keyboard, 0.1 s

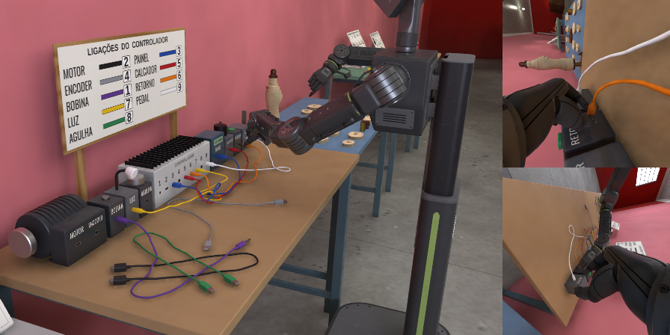R 260 428 2172, -55 81 18, -31 0 -95, 14, tips 12 21 104, 13 58 105, 6 36 62, -8 34 55, -18 33 50. L -6 604 2013, -58 74 33, -47 2 -88, 3, tips 13 -28 105, 13 -49 106, 5 -38 53, -8 -36 47, -19 -35 42. Base. Camera 652, 1 33 94, 100 -2 0

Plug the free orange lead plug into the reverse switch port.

L> x3
